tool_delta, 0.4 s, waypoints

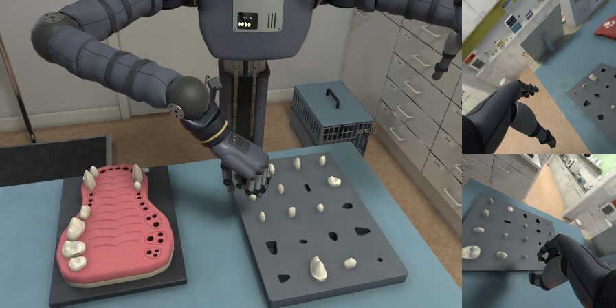R 39 566 595, -1 100 1, 97 1 -23, 23, tips 15 20 125, 15 74 126, 6 43 74, -10 40 66, -21 39 60. L 382 357 621, 0 100 0, -8 0 100, 96, tips 15 12 123, 21 -106 124, 4 -106 125, -13 -107 122, -28 -104 102. Base. Camera 682, 1 63 78, 100 -2 0

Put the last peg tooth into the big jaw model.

R567648526499499506501t500499500i500500500m500500500r500500500l500500500 L500500500 B500500500
